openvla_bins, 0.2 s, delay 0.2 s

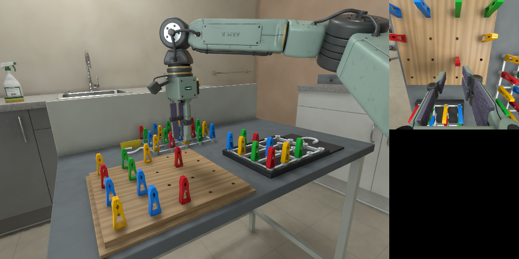R -30 7 572, 5 96 27, -50 -21 84, 34. Camera 281, -4 -96 -27

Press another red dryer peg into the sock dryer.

128 128 128 128 128 128 73
